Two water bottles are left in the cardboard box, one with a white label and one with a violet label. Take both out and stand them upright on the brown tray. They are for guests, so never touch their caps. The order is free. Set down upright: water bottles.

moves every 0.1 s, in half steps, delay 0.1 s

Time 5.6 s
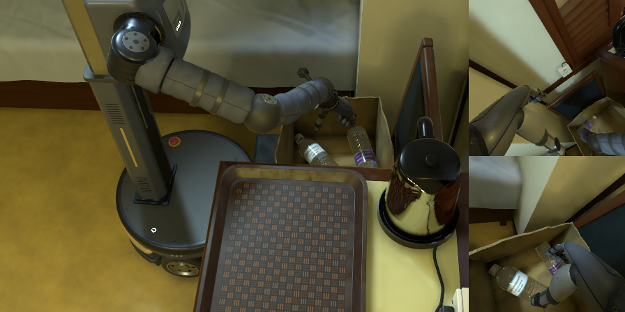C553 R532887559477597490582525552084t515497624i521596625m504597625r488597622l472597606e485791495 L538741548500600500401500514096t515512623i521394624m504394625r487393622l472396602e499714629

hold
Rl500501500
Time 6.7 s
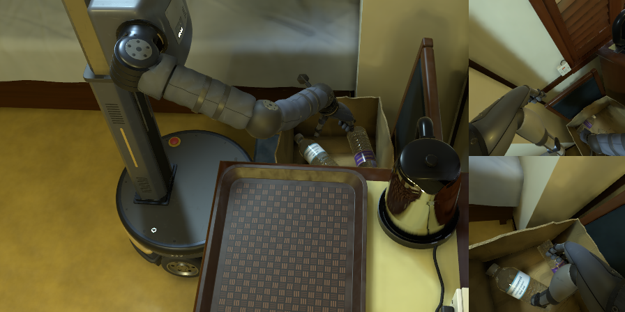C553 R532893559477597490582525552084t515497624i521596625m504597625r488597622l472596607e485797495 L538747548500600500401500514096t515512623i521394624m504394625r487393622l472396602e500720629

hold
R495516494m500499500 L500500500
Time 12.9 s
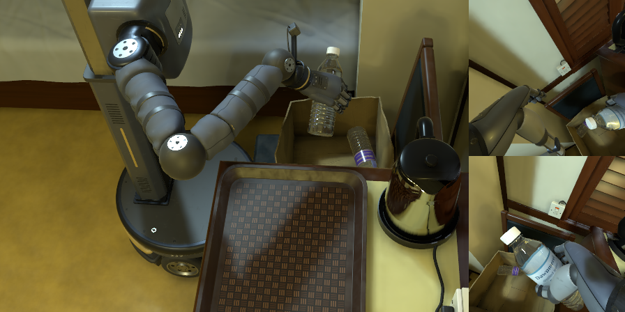C553 R524798512505593536597503478047t515516624i521577625m504578625r487580621l472587610e444754439 L538747548500600500401500514096t515512623i521394624m504394625r487393622l472396602e499720629

R453426431520522489500
R453428428521520488500
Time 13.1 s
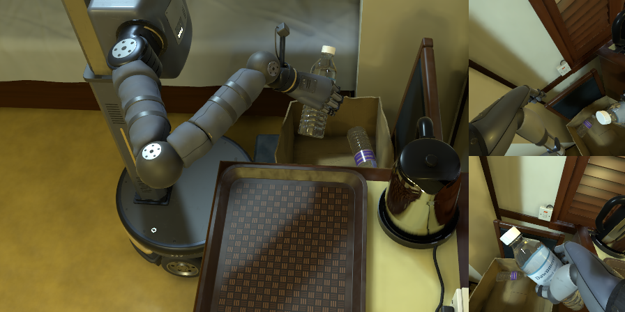C553 R519790505513590541595501469047t514516624i521577625m504578625r487580621l472587610e432755435 L538747548500600500401500514096t515512623i521394624m504394625r487393622l472396602e499720629

R452432422520520485500
R451436420520520485500t502535490i499480496m501488497
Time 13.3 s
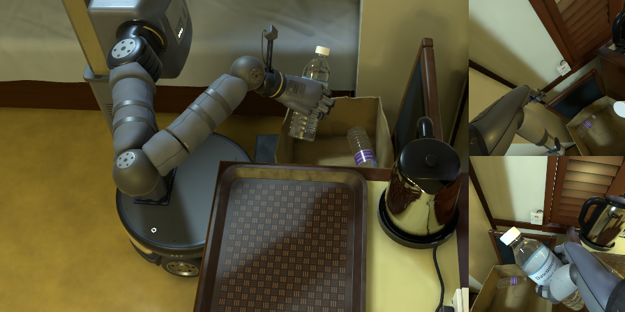C553 R514782497521586547592499461047t514516624i521577625m504578625r487580621l472587610e419757433 L538747548500600500401500514096t515512623i521394624m504394625r487393622l472396602e499720629

R450440418520520485500
R452446415521518483500
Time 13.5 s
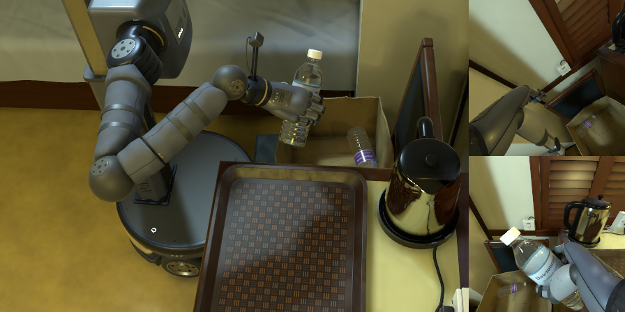C553 R509775488530580552589497454047t514516624i521576625m504578625r487580621l472587610e406760433 L538747548500600500401500514096t515512623i521394624m504394625r487393622l472396602e499720629

R451452412523516482500e402544525
R452460408523516482500
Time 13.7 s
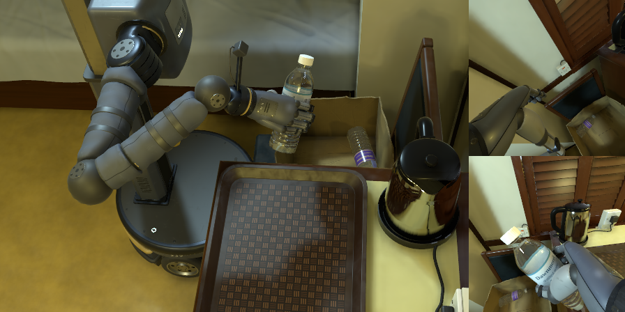C553 R504769479539573556585495447047t514516624i520577625m504578625r487580621l472587610e394764435 L538747548500600500401500514096t515512623i521394624m504394625r487393622l472396602e499720629

R454468405521516480500
R457476401522516479500
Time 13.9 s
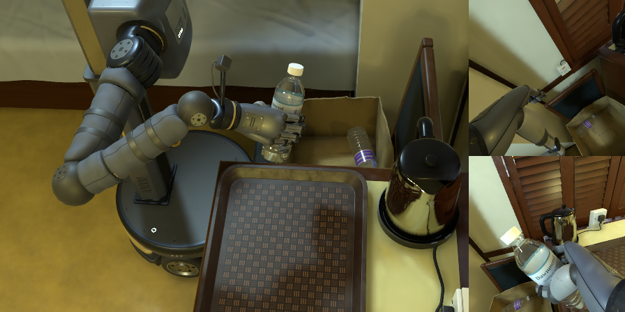C553 R499764469547565559581494442047t514516624i520577625m504578625r487580621l472587610e384769438 L538747548500600500401500514096t515512623i521394624m504394625r487393622l472396602e499720629

R458482400523514477500e443546536
R459492398523514477500e460548533
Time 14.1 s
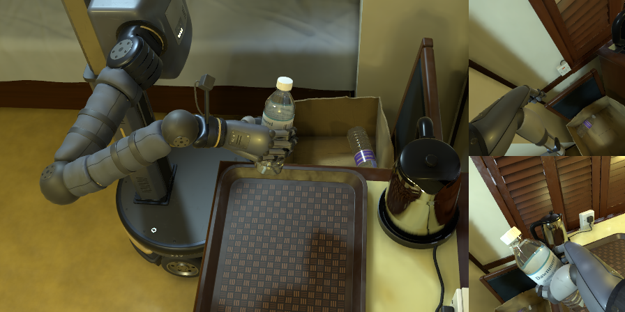C553 R495761458556555561577493436047t514516624i520577625m504578625r487580621l472587610e376773442 L538747548500600500401500514096t515512623i521394624m504394625r487393622l472396602e499720629

R460500397522514479500t503535490e469546530
R462508398521512480500e484544523
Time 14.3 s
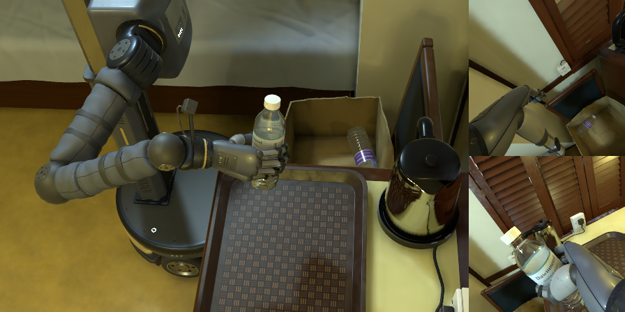C553 R490760446564544563573492432047t514516624i520577625m504578625r487580621l472587610e371779446 L538747548500600500401500514096t515512623i521394624m504394625r487393622l472396602e499720629

R465514400519510484500e496542517
R467522401515508486500
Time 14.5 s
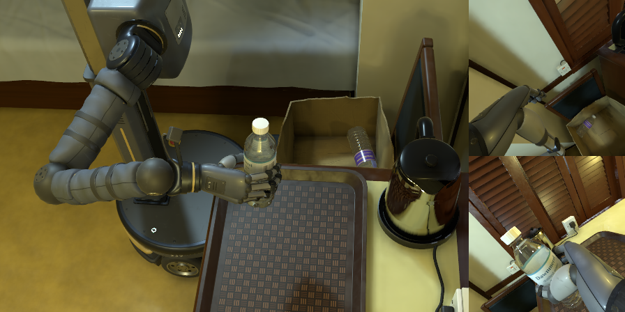C553 R486761435570534563569493428047t514516624i520577625m504578625r487580621l472587610e369784449 L538747548500600500401500514096t515512623i521394624m504394625r487393622l472396602e500720629

R470530403510506490500
R474538411507504493500
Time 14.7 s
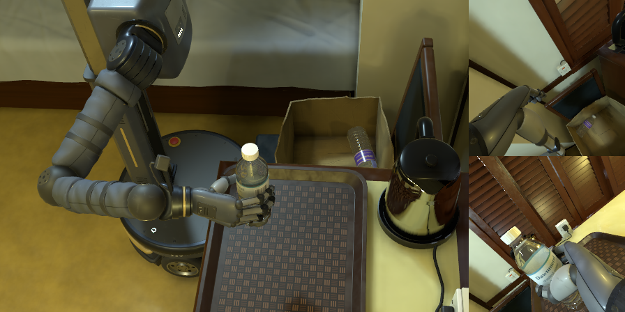C553 R483763423574526563566493425047t514516624i520577625m504578625r487580621l472587610e370788450 L538747548500600500401500514096t515512623i521394624m504394625r487393622l472396602e500720629

R478542426
R485538448
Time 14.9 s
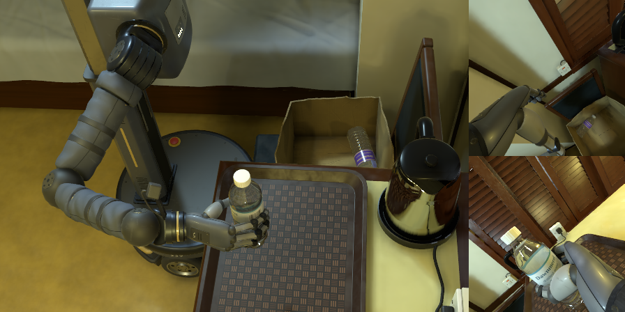C553 R480767413575521562565494424047t514516624i520577625m504578625r487580621l472587610e372791450 L538747548500600500401500514096t515512623i521394624m504394625r487393622l472396602e500720629

R491530467
R496514485500502500500
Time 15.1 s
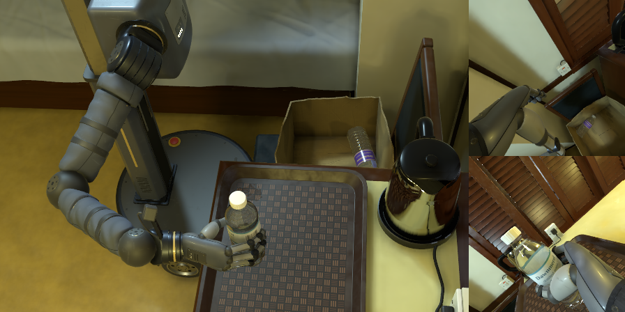C553 R478771407575521562565494424047t514516624i520577625m504578625r487580621l472587610e374792449 L538747548500600500401500514096t515512623i521394624m504394625r487393622l472396602e500720629

R498502499t504535490
hold
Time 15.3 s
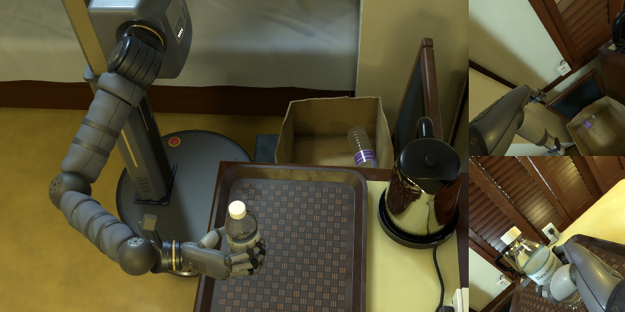C553 R478775404576520562564494424047t514516624i520577625m504578625r487580621l472587610e374793449 L538747548500600500401500514096t515512623i521394624m504394625r487393622l472396602e500720629

hold
hold
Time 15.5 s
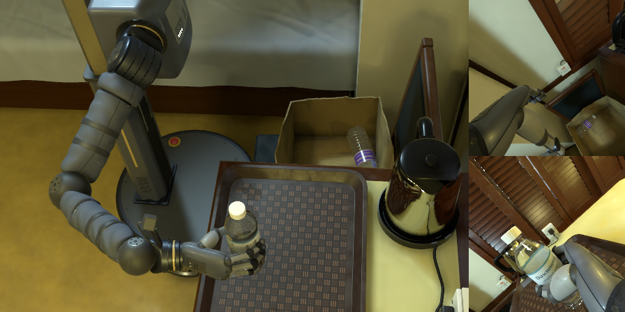C553 R478775404576520562564494423047t515516624i520577625m504578625r487579621l472587610e374793449 L538747548500600500401500514096t515512623i521394624m504394625r487393622l472396602e500720629

hold
R499494502
R498494503
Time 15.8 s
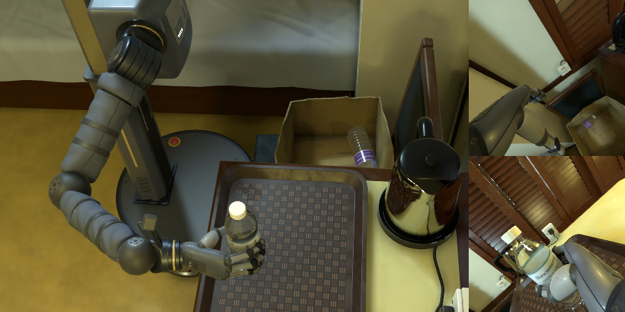C553 R478775404576520562564494423047t515516624i520577625m504578625r487579621l472587610e374793449 L538747548500600500401500514096t515512623i521394624m504394625r487393622l472396602e500720629

hold
hold
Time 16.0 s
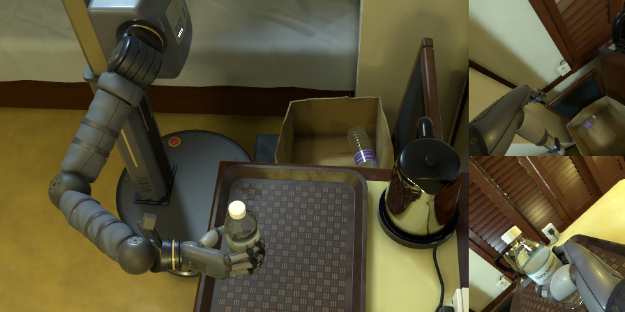C553 R477774405576520562564494423047t515516624i520577625m504578625r487579621l472587610e374793449 L538747548500600500401500514096t515512623i521394624m504394625r487393622l472396602e500720629

hold
R500504497
R497510493499498502500
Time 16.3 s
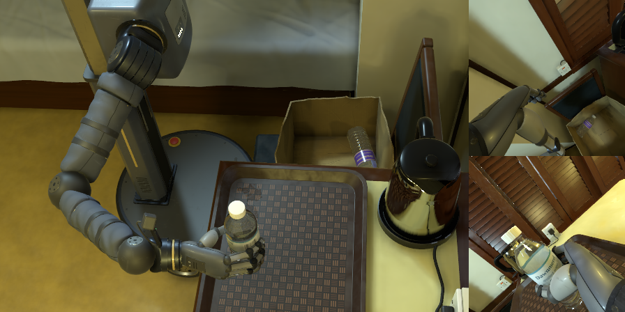C553 R477774405576520562564494423047t515516624i520577625m504578625r487579621l472587610e374793449 L538747548500600500401500514096t515512623i521394624m504394625r487393622l472396602e500720629

R497514493498498503500
R496514495499500504500
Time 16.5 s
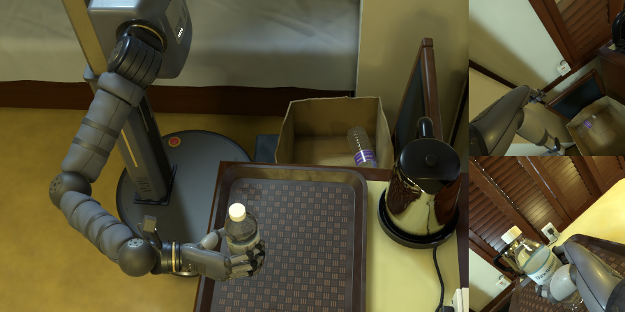C553 R477775404576521562564494424047t515516624i520577625m504578625r487579621l472587610e375793449 L538747548500600500401500514096t515512623i521394624m504394625r487393622l472396602e500720629

R497514498
R498514499
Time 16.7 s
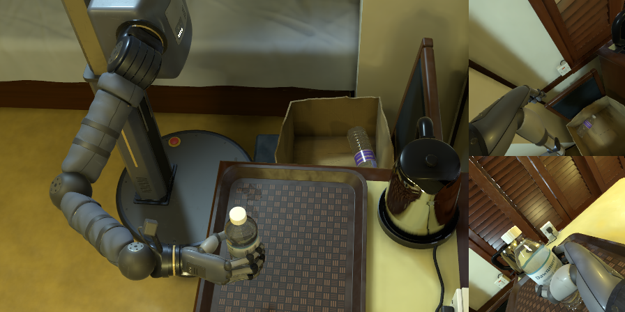C553 R477778403575522562565495424047t515516624i520577625m504578625r487579621l472587610e375793449 L538747548500600500401500514096t515512623i521394624m504394625r487393622l472396602e500720629

R498510499
R497508500
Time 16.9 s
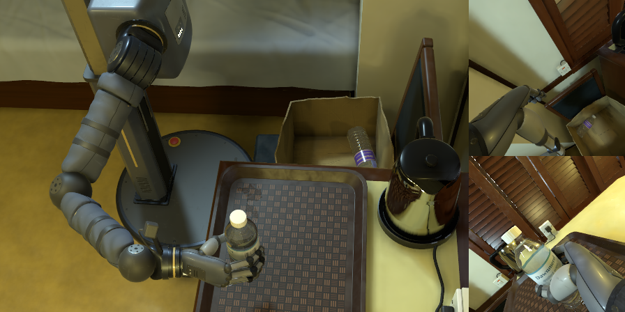C553 R477780403575522562565495424047t515516624i520577625m504578625r487579621l472587610e375793449 L538747548500600500401500514096t515512623i521394624m504394625r487393622l472396602e500720629

R499506502
hold
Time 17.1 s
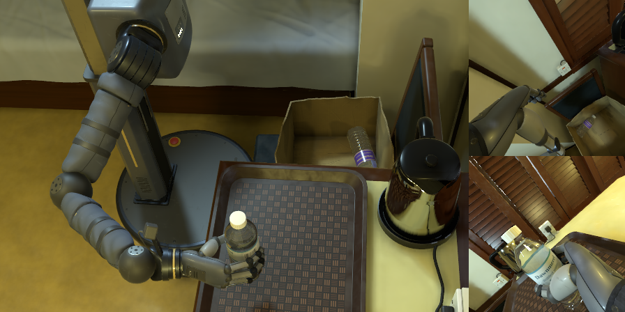C553 R477780403575522562564495424047t517516624i520577625m504578625r487579621l472587610e375794450 L538747548500600500401500514096t515512623i521394624m504394625r487393622l472396602e500720629

hold
R502502501t500527494i500485497m500491498r500496500
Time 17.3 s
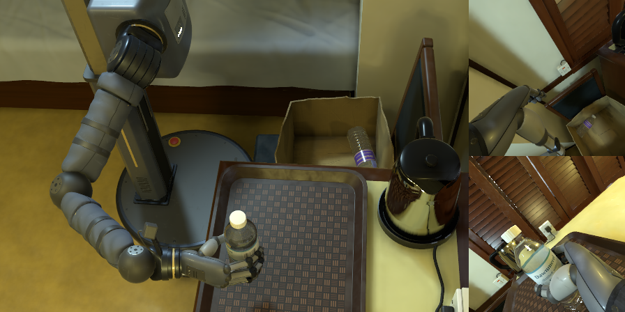C553 R476780403575522562564495424047t517516624i520577625m504578625r487579621l472587610e375794450 L538747548500600500401500514096t515512623i521394624m504394625r487393622l472396602e500720629

R502498501t499510499i500495499m500497499r500499500
Rt500499500i500501500m500501500r500501500l500501500
